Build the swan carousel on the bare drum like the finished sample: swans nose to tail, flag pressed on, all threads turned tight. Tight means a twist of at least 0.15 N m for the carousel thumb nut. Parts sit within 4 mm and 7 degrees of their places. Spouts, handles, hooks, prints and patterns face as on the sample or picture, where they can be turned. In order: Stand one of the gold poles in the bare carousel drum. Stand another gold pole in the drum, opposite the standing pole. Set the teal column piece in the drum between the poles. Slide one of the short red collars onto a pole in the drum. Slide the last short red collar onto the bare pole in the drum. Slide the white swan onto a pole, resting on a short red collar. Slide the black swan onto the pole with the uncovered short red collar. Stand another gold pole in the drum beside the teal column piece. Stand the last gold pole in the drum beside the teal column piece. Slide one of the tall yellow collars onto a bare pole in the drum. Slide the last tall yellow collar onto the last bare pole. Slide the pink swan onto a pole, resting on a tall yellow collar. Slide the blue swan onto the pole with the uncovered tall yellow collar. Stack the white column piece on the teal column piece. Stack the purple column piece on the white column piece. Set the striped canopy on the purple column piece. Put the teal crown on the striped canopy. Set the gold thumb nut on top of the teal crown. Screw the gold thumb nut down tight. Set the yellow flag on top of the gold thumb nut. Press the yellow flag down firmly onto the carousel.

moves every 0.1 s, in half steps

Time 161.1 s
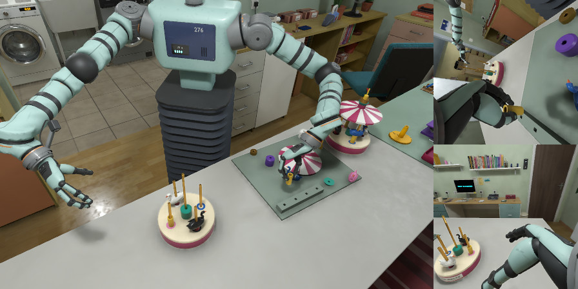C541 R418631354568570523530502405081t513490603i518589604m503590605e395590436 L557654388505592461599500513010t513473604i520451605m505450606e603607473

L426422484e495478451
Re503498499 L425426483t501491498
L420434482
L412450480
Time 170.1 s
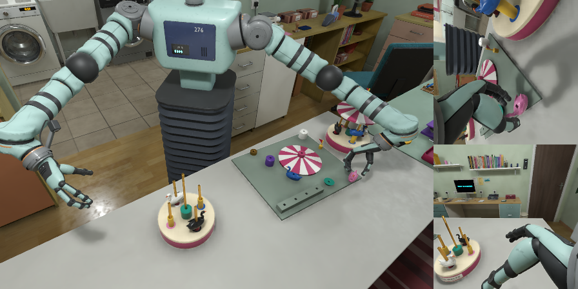C541 R418631354567570523530502405081t513490603i518589604m503590605e396589436 L625669407483584448573476436033t512483604i520437606m506438605e600607464

L501528503t500495500i500506500m500504500
L498520503t500495500i500506500m500504500
L498508503t500496500i500506500m500504500
L498500503t500496500i500506500m500504500
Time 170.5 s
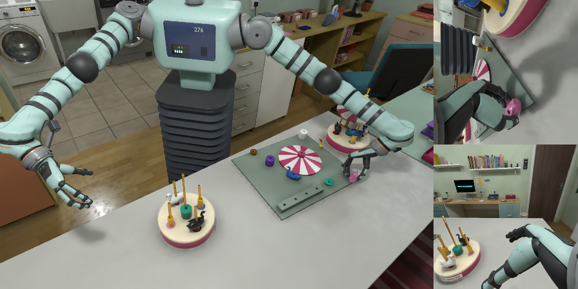C541 R418631354568570522530502405081t513490603i518589604m503590605e396589436 L625674407483584448573476436023t512479604i520444605m506442605e598609460

Lt500501500i500500499m500504500
Li500499500m500504500
L500500500m500505501
L499498502500500500500m500505500
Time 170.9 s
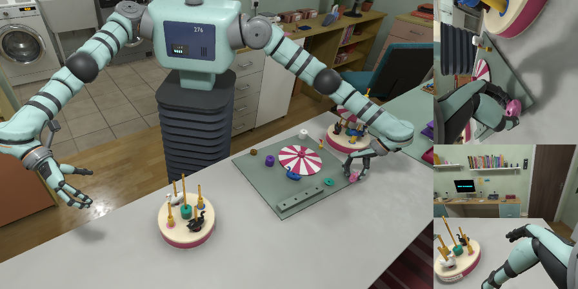C541 R418631354568570522530502405081t513490603i518589604m503590605e396589436 L625675407483584448573476436022t512481605i520445605m506447605e597609459

Lt501497500m500500499
Lt501492498i500502499m500501498
L499486502t501489498i500503499
L497470501m499503499
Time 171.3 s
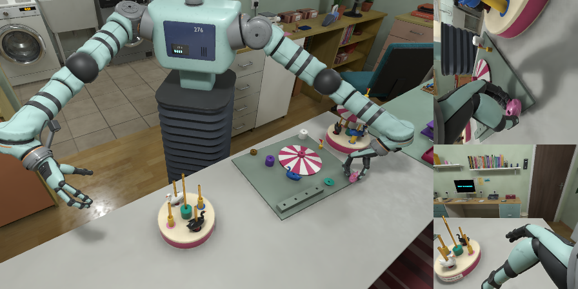C541 R418631354568570523530502405081t513490603i518589604m503590605e396589436 L625674407483584449573476436020t512479604i520445605m506447605e598608460

L489440498500498500500t500495499
L478414497500494500500
L457406493500490500500t500495499
L438412485499486502500t501493499i499504499
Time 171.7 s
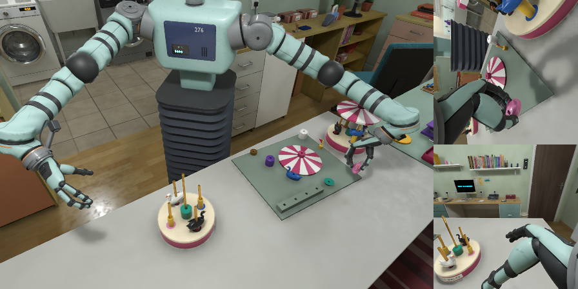C541 R418631354568570523530502405081t513490603i518589604m503590605e396589436 L621658405486584448576475439020t512478604i520445605m505447605e604604472

L429416481499484502500
L425418479499482502500t501492499m500504499
L425422479498482503500t500492498i500505499
L425422479498482503500e513462509
